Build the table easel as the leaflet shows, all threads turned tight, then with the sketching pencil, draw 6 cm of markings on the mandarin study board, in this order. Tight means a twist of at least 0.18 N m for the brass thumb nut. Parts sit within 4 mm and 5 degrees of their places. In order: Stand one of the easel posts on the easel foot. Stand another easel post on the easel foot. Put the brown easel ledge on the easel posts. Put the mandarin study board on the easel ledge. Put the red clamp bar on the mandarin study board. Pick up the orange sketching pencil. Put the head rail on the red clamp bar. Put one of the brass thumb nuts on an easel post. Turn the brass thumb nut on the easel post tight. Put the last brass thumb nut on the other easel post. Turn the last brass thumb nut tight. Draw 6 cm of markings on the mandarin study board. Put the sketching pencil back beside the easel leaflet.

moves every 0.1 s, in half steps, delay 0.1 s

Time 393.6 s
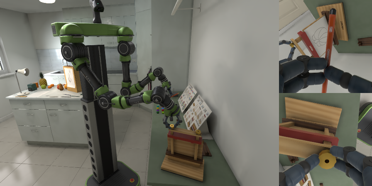C518 R545622455509598520401506514016t500483644i512515645m488518646e444587481 L554605531512569429568547557000t500507628i512493630m488493630e466605584

R496496500500492498500t500499500i500501500m500501500
R494494500498486498500t500498500i500502500m500502500
R494492500498476496500t500497500i500503500m500503500
R494492500495444488500
R496496500493410482500i500502500
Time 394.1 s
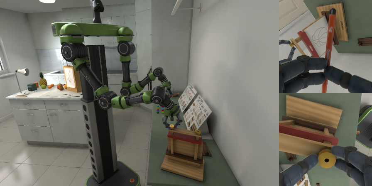C518 R544622455509598520400508504023t500479644i512518646m488521646e445586480 L554605531512569429568547557000t500507628i512493630m488493630e466605584

R498498500489384475500
R498498500489374473500
R498496502490372471500t500499500i500502500
R498496500490370471500t500498501i500503501m500501501
R498496502490370471500
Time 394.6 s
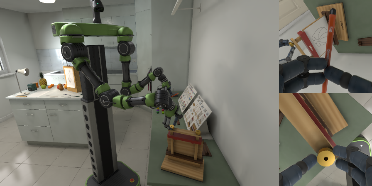C518 R544622455508598519425519437025t500478644i512520646m488522646e450580474 L554605531512569429568547557000t500507628i512493630m488493630e466605584

R498496502489370473500m500501500
R498498504489370473500t500499500i500502500
R498498504491380475500t500499500
R496498506495416484500m500501500
Rt500499500
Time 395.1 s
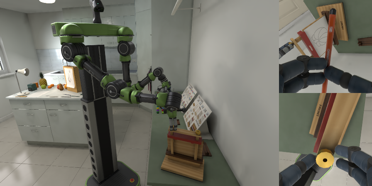C518 R544622455510598519516518403030t500476645i512523646m488523646e466558466 L554605531512569429568547557000t500507628i512493630m488493630e466605584

hold
hold
R494496500500498500500
hold
hold
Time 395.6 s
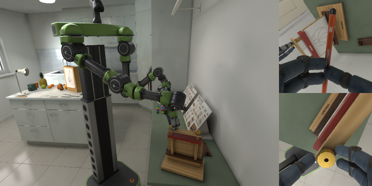C518 R544622456509598520529517406031t500475645i512524646m488524646e468555466 L554605531512569429568547557000t500507628i512493630m488493630e466605584

hold
hold
hold
hold
hold
